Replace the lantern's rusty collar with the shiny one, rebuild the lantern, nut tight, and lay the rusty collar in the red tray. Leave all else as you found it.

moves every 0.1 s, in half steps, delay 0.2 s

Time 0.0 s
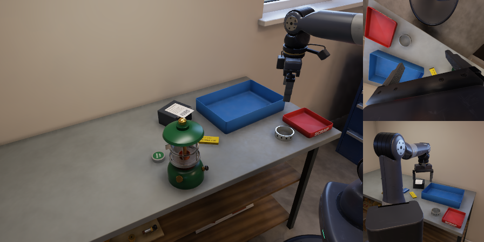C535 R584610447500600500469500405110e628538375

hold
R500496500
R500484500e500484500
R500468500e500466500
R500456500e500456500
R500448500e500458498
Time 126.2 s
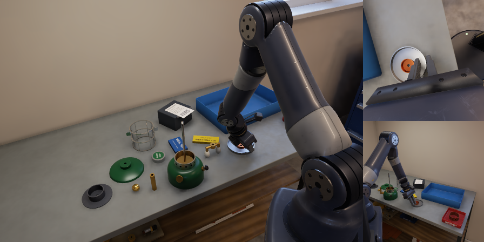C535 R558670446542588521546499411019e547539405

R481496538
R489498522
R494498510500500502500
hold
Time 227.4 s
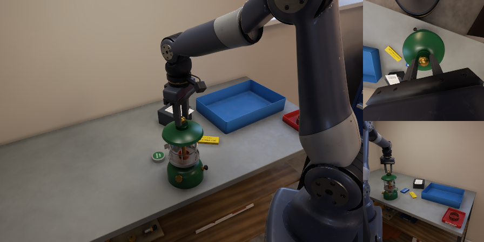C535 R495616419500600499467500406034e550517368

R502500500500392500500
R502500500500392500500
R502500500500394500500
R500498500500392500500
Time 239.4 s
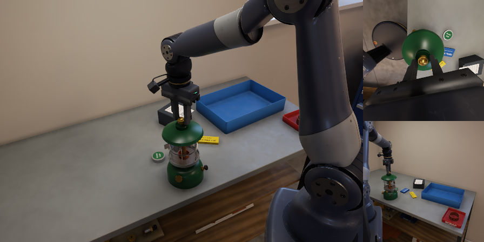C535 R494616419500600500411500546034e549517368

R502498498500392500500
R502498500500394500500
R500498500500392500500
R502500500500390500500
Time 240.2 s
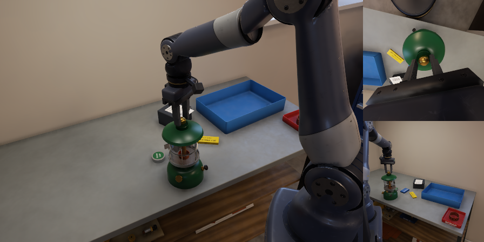C535 R495616419500600500459500409034e549517368

R502500500500390500500
R502500500500392500500
R500500500500392500500
R500498500500390500500
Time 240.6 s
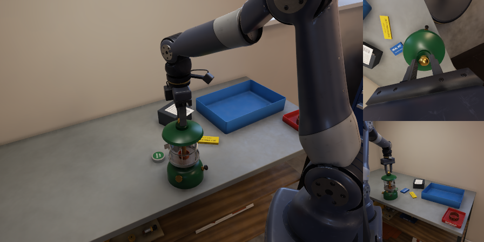C535 R495616419501600500537500407034e549517368

R502498500500392500500
R502500500500394500500
R502500500500392500500
R502500500500392500500
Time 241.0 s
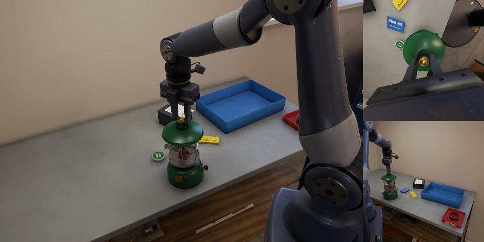C535 R495616419501600500593499464034e549517368

R502498500500390502500
R500498500500400502466
R500498500500436500500
R500500500500474500500
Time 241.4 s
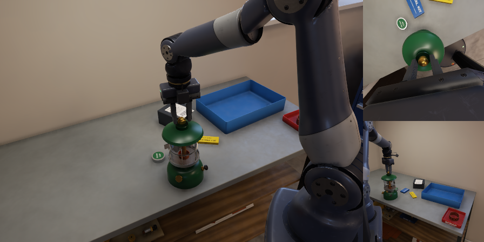C535 R495616420500600500591500541032e550517368

hold
hold
R504500500500500500500
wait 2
R504500500500546500500
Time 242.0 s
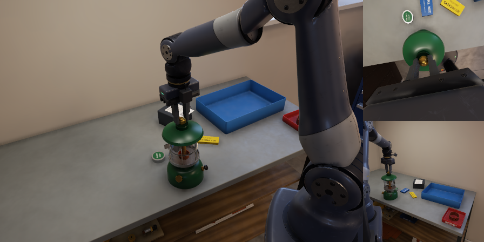C535 R494616419500600500585500552025e549517368

R504500500500592500500
R502500500500608500500
R502500500500612500500
R502500500500610500500
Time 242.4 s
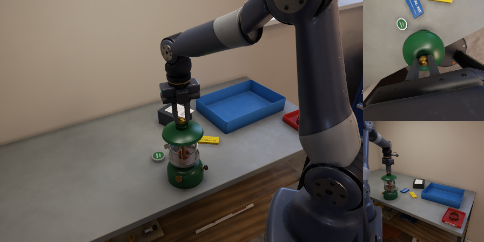C535 R495616420500600500600500491025e549517368

R502500500500608500500
R500500500500608500500
R500500500500604500500
R500500502500580500500
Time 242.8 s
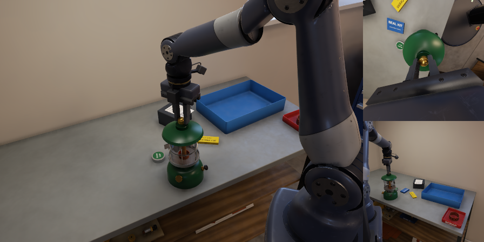C535 R495616419500600500569500428025e549517368

R498500502500552500500
R498500502500538500500
R500500502500536500500
R500500502500536500500
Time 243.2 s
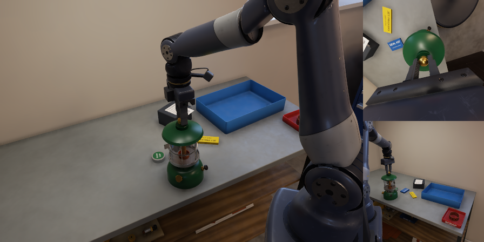C535 R495616419501600500529500404025e549517368

R498500502500540500500
R498500502500566500500
R498500502500590500500
R500500502500578502500
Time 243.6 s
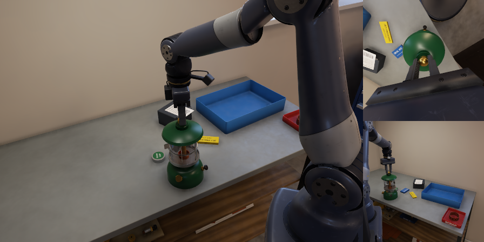C535 R495616419501600500493500400025e549517368

R500500502500552502500
R498500502500538500500
R498500504500536500500
R500500504500536502500
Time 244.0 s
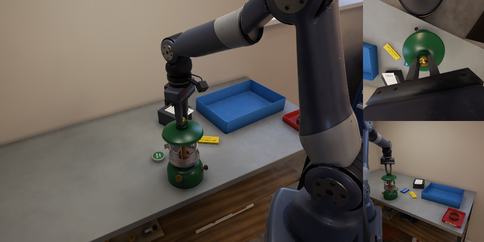C535 R495616419501600500450500414025e549517368

R500500504500540502500
R500502502500564500500
R500502502500594500500
R500502504500606500500
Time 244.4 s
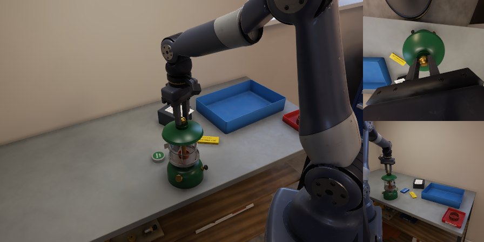C535 R495616419500600499422500438025e549517368

R500500504500610500500
R500502504502610500500
R500502504502610500500
R502502504502608500500
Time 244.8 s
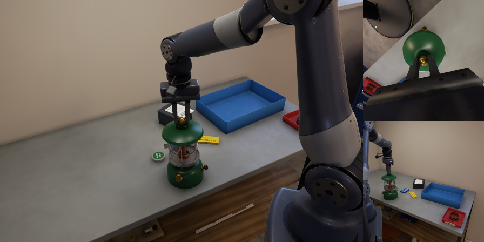C535 R494616419500600499401500514025e549517368

R502502504500610500500
R502502504500610500500
R502500504502610500500
R504500504502610500500
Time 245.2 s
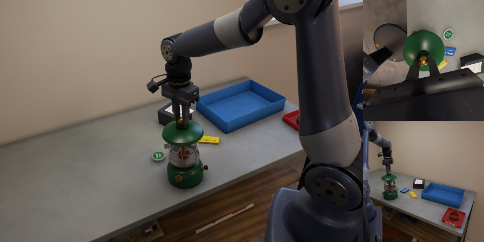C535 R494616419499600500450500587025e549517368

R504500504500610500500
R504500504500608500500
R504500502500602498500
R504500502500566498500
